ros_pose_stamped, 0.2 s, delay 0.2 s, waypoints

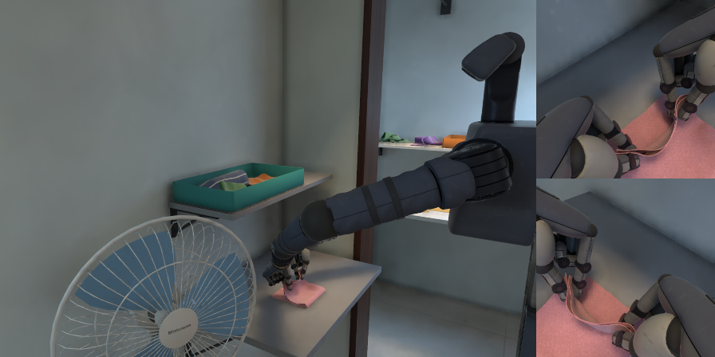R 594 -21 805, -21 34 -92, 95 28 -11, 0, tips 16 41 125, 18 53 126, 6 45 63, -10 43 56, -22 42 51. L 596 68 805, -23 -32 -92, -94 33 12, 0, tips 16 -39 125, 18 -53 126, 6 -45 63, -10 -43 56, -22 -42 51. Base. Camera 24 1109 1419, 51 -83 -21, -85 -52 0
right_pose: {position: {x: 0.5941, y: -0.0207, z: 0.8054}, orientation: {x: -0.597, y: -0.776, z: -0.071, w: 0.189}}
right_gripper: {position: 0.0000}
right_thumb: {thumb_x: 0.0156, thumb_y: 0.0407, thumb_z: 0.1250}
right_index: {index_x: 0.0182, index_y: 0.0529, index_z: 0.1262}
right_middle: {middle_x: 0.0064, middle_y: 0.0449, middle_z: 0.0626}
right_ring: {ring_x: -0.0101, ring_y: 0.0431, ring_z: 0.0559}
right_little: {little_x: -0.0219, little_y: 0.0418, little_z: 0.0510}
left_pose: {position: {x: 0.5958, y: 0.0677, z: 0.8050}, orientation: {x: 0.575, y: -0.793, z: 0.064, w: 0.190}}
left_gripper: {position: 0.0000}
left_thumb: {thumb_x: 0.0155, thumb_y: -0.0391, thumb_z: 0.1253}
left_index: {index_x: 0.0177, index_y: -0.0525, index_z: 0.1260}
left_middle: {middle_x: 0.0064, middle_y: -0.0451, middle_z: 0.0625}
left_ring: {ring_x: -0.0100, ring_y: -0.0430, ring_z: 0.0559}
left_little: {little_x: -0.0218, little_y: -0.0416, little_z: 0.0507}
base: {forward: 0.0000, left: 0.0000, turn_left: 0.000}

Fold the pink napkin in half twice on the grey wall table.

right_pose: {position: {x: 0.6008, y: -0.0210, z: 0.7999}, orientation: {x: -0.598, y: -0.777, z: -0.074, w: 0.185}}
right_gripper: {position: 0.0007}
right_thumb: {thumb_x: 0.0162, thumb_y: 0.0554, thumb_z: 0.1197}
right_index: {index_x: 0.0188, index_y: 0.0391, index_z: 0.1208}
right_middle: {middle_x: 0.0064, middle_y: 0.0436, middle_z: 0.0641}
right_ring: {ring_x: -0.0102, ring_y: 0.0433, ring_z: 0.0557}
right_little: {little_x: -0.0213, little_y: 0.0409, little_z: 0.0516}
left_pose: {position: {x: 0.6010, y: 0.0668, z: 0.8003}, orientation: {x: 0.576, y: -0.793, z: 0.065, w: 0.189}}
left_thumb: {thumb_x: 0.0168, thumb_y: -0.0551, thumb_z: 0.1200}
left_index: {index_x: 0.0192, index_y: -0.0375, index_z: 0.1201}
left_middle: {middle_x: 0.0065, middle_y: -0.0451, middle_z: 0.0624}
left_ring: {ring_x: -0.0102, ring_y: -0.0432, ring_z: 0.0558}
left_little: {little_x: -0.0214, little_y: -0.0416, little_z: 0.0507}
base: {forward: 0.0000, left: 0.0000, turn_left: -0.001}
